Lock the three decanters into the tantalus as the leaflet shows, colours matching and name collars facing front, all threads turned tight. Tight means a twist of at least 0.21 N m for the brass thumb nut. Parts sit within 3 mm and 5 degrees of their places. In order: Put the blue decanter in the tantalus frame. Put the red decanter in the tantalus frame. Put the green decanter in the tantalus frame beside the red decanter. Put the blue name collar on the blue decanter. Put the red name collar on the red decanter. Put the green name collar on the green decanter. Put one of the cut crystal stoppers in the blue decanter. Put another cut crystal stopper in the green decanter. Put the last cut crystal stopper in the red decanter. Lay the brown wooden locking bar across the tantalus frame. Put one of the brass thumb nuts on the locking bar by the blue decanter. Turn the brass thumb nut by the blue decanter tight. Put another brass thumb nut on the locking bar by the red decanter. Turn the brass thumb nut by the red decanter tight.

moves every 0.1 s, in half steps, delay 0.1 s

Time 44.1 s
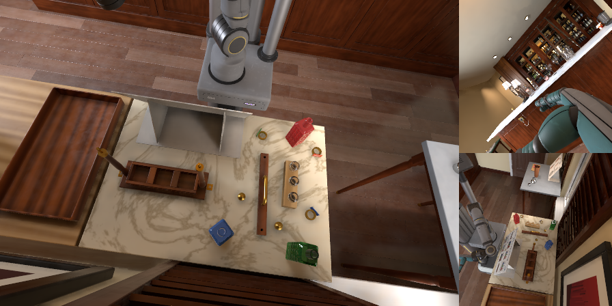C567 R411566416410494543543499590081t513490603i518589604m503590605e508560411

hold
hold
E506501
E527506
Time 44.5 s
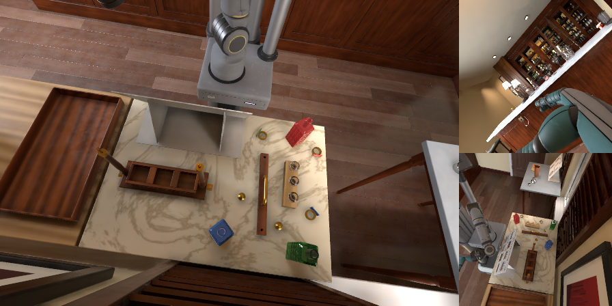C567 R411566416410494543543499590081t513490603i518589604m503590605e508560411

E559512
E591519
E609523
E608522
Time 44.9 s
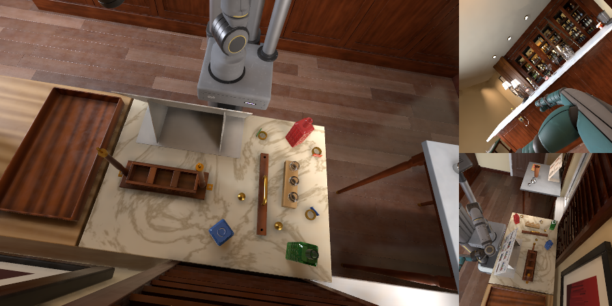C567 R411566417410494543543499590081t513490603i518589604m503590605e508560411

E586518
hold
hold
hold
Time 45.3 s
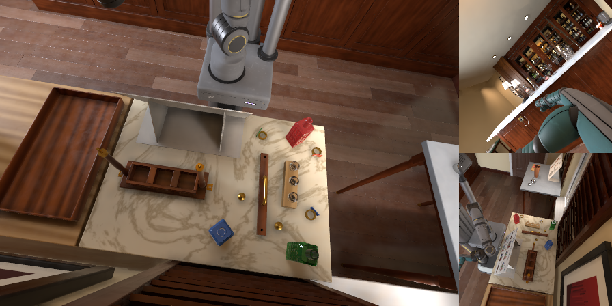C567 R411566417410494543543499590081t513490603i518589604m503590605e508560411

hold
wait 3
R498500496
R489508481500494494500
R473526445499480480500
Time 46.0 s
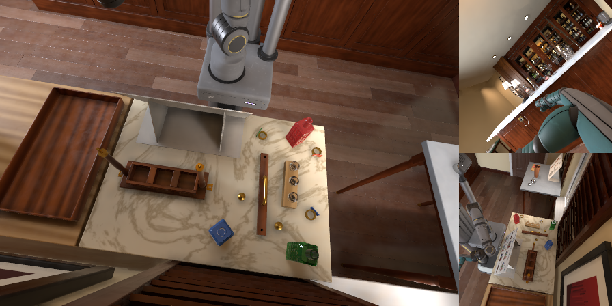C567 R410566416410494542543499591081t513490603i518589604m503590605e508560411

R454552390502462462500
R440582325505440444500
R444610255510418429500
R471636187518396419500
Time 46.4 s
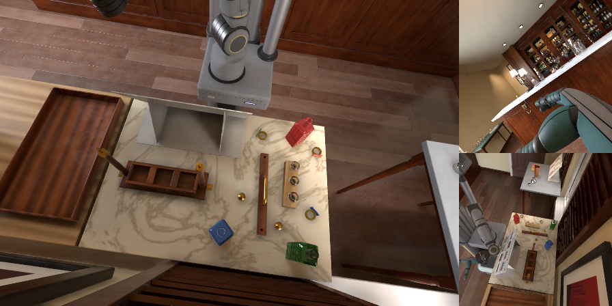C567 R403574399404513524523492597081t513490603i518589604m503590605e504560407

R522658130527376414500e466516428
R590672090535358414500e477520413
R669676074542344422500e495526402
R746672088544336433500e512532397
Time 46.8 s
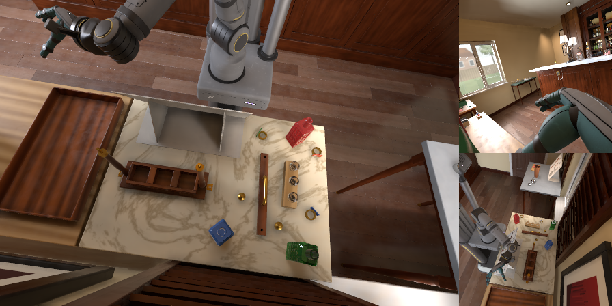C567 R410604333428560464445484582081t513490603i518589604m503590605e498563394

R810662128543334448500e531536400
R851644186536340462500e545538407
R861622254529352472500e554538419
R843598319519370481500e557534435
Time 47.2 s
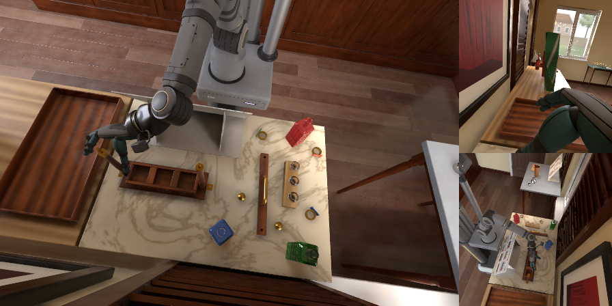C567 R453626284482581444402491519081t513490603i518589604m503590605e503569379

R796576378511392487500e553530451
R728552423506420492500e544524466
R648532460504448494500e529516480
R579516482
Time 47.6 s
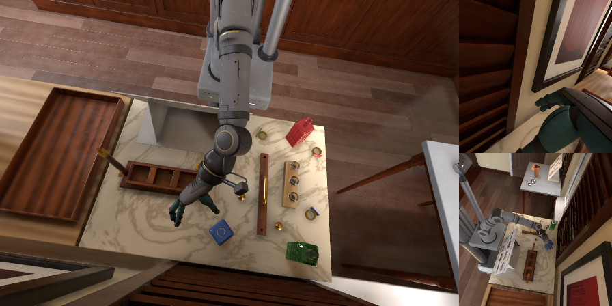C567 R501638263519585451408499462081t513490603i518589604m503590605e511573372

R532506492500486498500
hold
hold
hold
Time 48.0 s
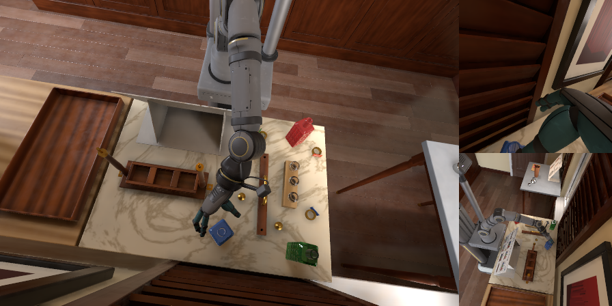C567 R506639262523585453410500456081t513490603i518589604m503590605e512574372

hold
hold
hold
R498498500
hold
R496498500
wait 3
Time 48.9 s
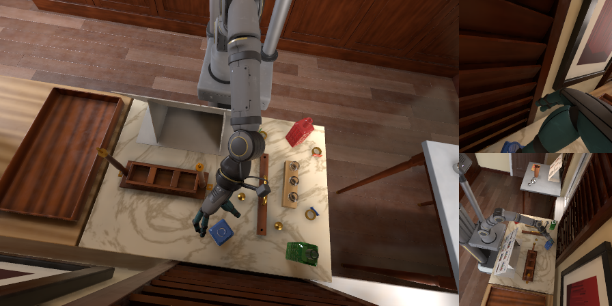C567 R505639262523585452410500456081t513490603i518589604m503590605e511574372

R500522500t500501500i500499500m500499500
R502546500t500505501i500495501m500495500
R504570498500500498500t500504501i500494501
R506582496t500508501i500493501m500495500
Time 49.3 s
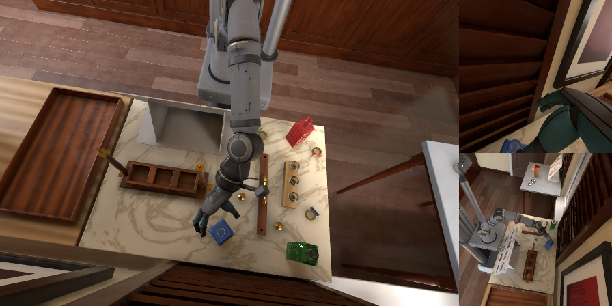C567 R506646262523585452410500456078t513493604i518583605m503585605e512575370

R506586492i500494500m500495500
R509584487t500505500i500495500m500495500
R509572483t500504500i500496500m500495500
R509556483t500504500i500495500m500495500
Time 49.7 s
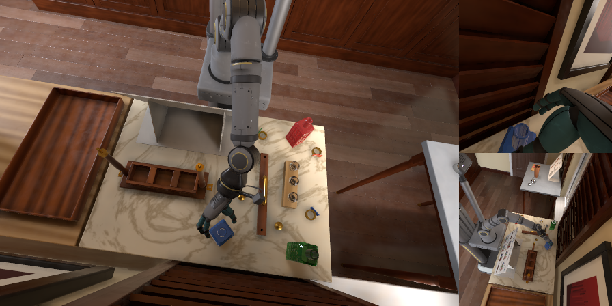C567 R507657260524585452410500456066t513500605i518578605m504580605e515580365

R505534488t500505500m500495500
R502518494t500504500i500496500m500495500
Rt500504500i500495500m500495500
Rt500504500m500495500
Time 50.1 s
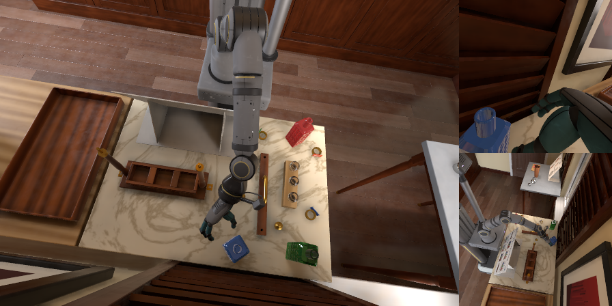C567 R508662259524585452410500456056t513505605i518572605m504574605e516583362

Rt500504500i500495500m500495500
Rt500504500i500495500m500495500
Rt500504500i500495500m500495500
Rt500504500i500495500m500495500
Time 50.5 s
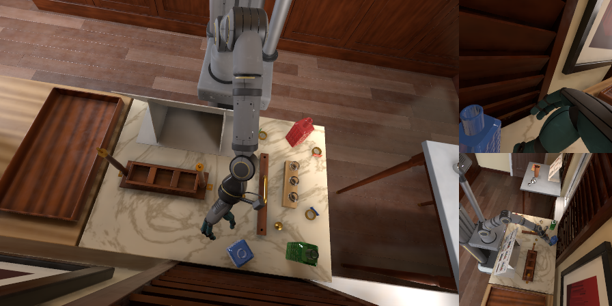C567 R508662259524585452410500456045t513509605i518566605m504568605e516583362

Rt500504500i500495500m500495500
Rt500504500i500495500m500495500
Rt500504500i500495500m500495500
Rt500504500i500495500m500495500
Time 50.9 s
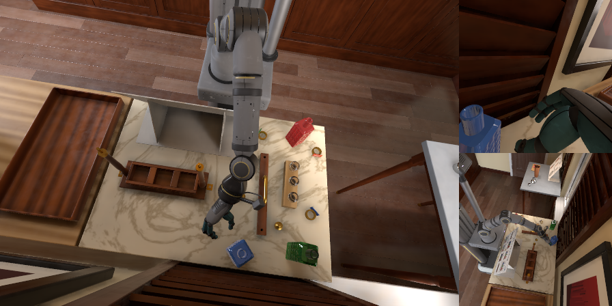C567 R508662259524585452410500456035t513514605i518560605m504562605e516583362

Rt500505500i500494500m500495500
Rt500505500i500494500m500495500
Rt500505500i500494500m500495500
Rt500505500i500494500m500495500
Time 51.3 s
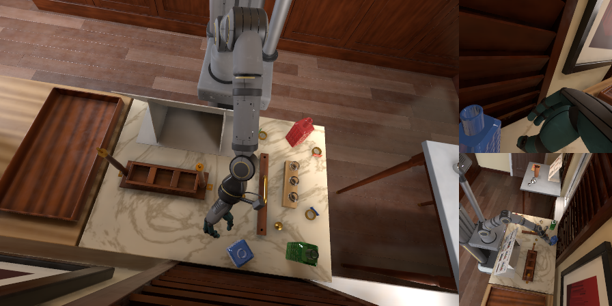C567 R508662259524585452410500456023t513519605i518553606m504556605e516583362

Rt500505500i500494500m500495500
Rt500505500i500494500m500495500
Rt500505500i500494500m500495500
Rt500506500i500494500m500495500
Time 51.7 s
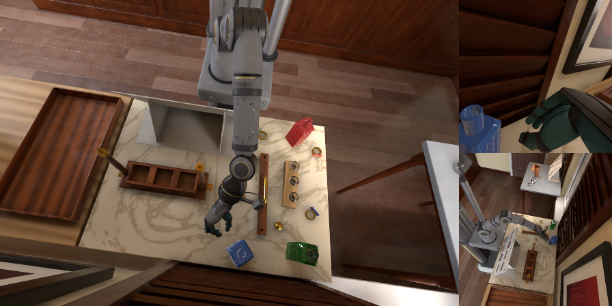C567 R508662259524585452410500456009t513525605i518546606m504549605e516583362

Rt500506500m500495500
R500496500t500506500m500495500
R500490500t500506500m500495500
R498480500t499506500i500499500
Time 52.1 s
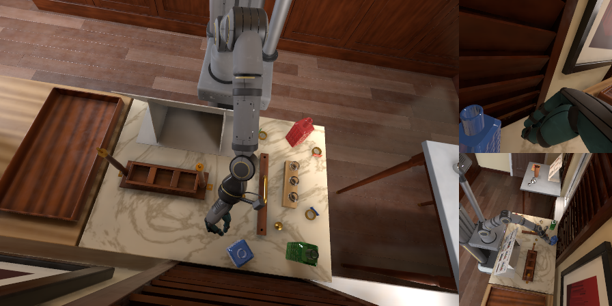C567 R508661259524585452410500456000t513532605i518543606m504543606e516583362

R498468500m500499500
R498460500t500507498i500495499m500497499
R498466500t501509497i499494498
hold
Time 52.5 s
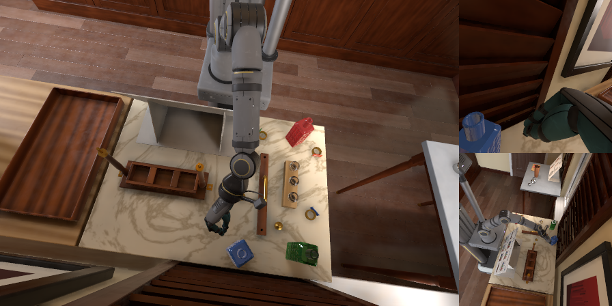C567 R508656259524585452410500456000t512535605i518542605m504541605e514581364

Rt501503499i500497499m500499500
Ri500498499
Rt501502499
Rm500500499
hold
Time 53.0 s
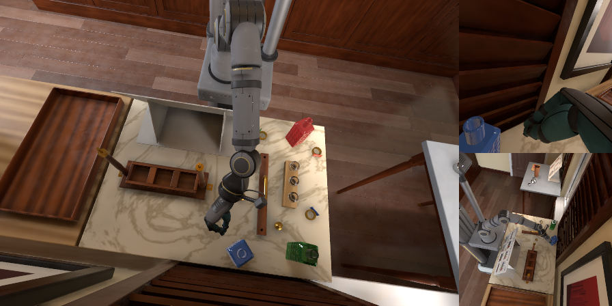C567 R508655259524585452410500456000t512533605i517540605m504541605e514581364

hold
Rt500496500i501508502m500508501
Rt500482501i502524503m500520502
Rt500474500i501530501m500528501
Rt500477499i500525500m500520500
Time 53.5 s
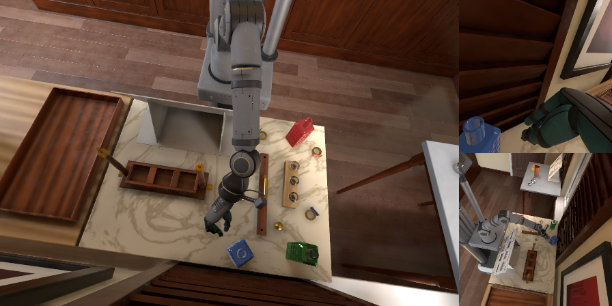C567 R508655259524585452410500456026t512519606i519558609m504559607e514581364

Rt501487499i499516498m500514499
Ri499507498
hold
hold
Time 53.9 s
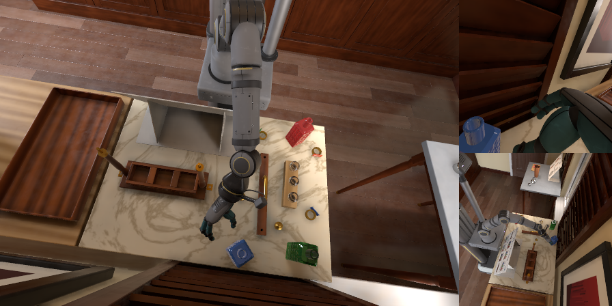C567 R508655259524585452410500456054t513506605i518572606m503572606e514581364

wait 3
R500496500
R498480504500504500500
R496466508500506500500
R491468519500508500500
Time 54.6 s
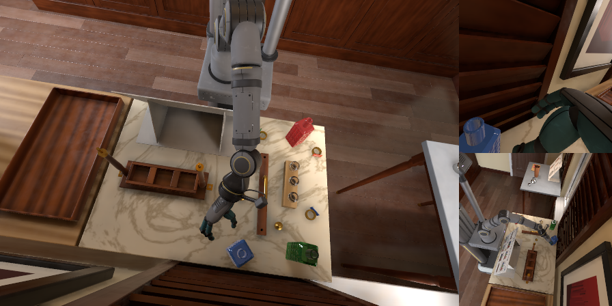C567 R508652260523585452409500458054t513506605i518573606m503573606e514580365

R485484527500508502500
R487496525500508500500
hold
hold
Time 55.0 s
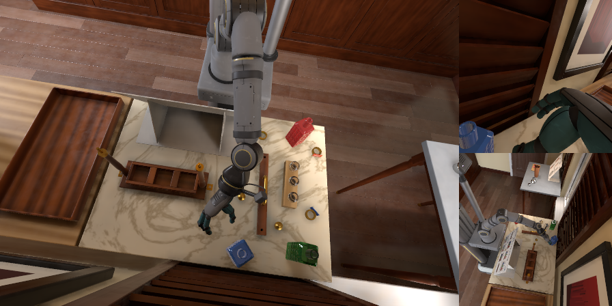C567 R506651263521585451408500461054t513506605i518573606m503573606e514577368

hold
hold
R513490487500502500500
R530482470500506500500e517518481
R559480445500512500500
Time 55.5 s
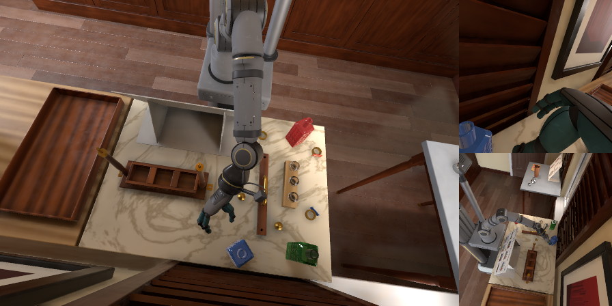C567 R507651262520585451408500462054t513506605i518573606m503573606e515578367

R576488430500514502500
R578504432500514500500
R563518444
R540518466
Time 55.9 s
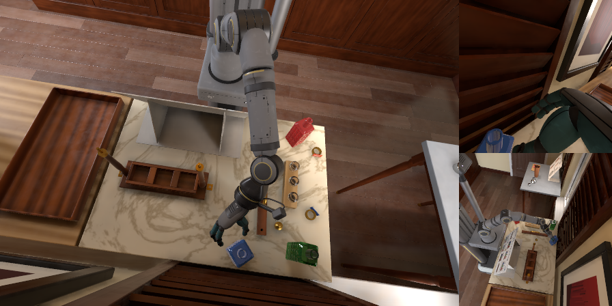C567 R518650252517585450405500469054t513506605i518573606m503573606e520589359

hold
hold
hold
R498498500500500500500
